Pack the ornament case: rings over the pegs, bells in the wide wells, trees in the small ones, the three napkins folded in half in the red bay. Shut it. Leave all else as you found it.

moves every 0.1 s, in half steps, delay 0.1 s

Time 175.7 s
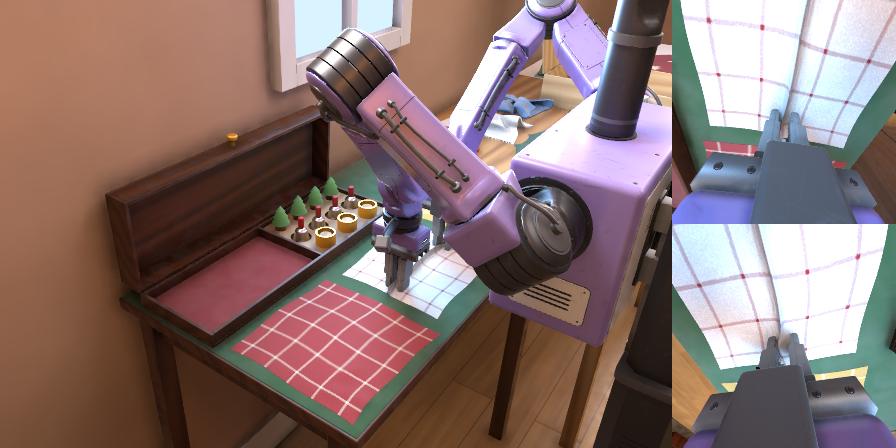C530 R558668519500600500420500560018e605557559 L530668483500600500580500440016e506552431

hold
R500504500500500500496 L498504500500500500497
hold
R500504502500500500497 L498504500500500500497
R500504502500500500496
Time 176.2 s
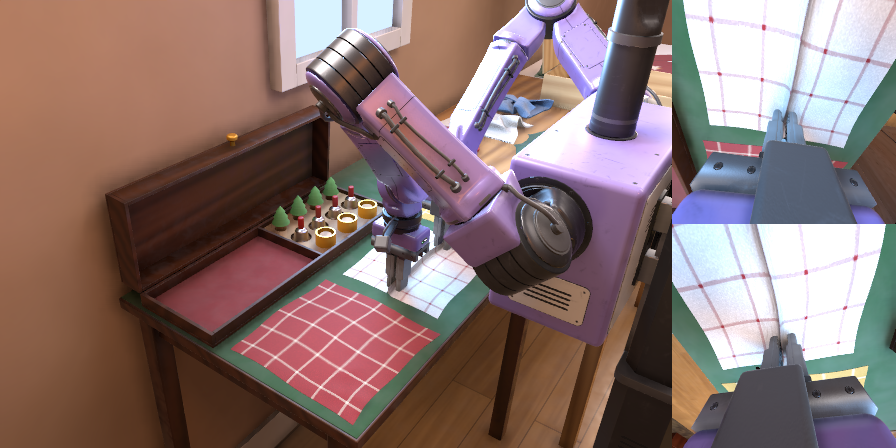C530 R558668518500600500420500560012e604557559 L530668483500600500580500440009e506552431

R500504502500500500497 L500504500500500500497
hold
R500504500498500500497
R500500500 L500502500500500500504
R500494500 L500496500
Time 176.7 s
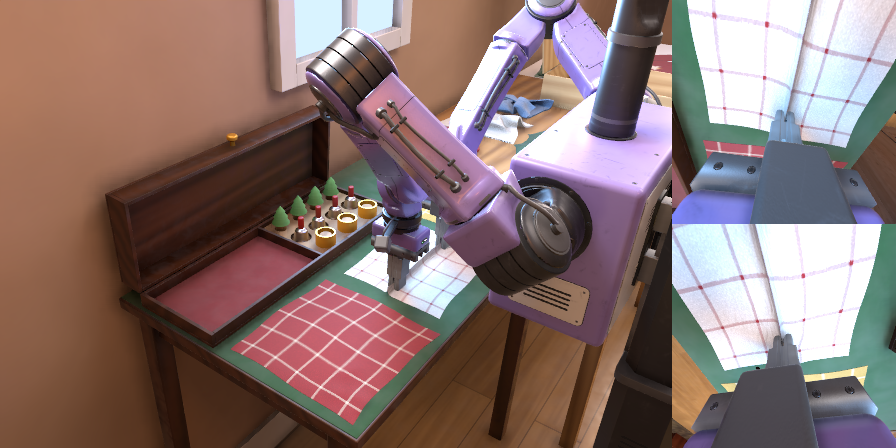C530 R557668519500600500420500560002e605557559 L530668483500600500580500440002e506552431

R500486500500500500500e512498503 L498486500
R500474500e518494504 L498476500
R500466500500500500504 L500466500
R500460502 L500460502e497490472
R500454502 L498454500e497488468
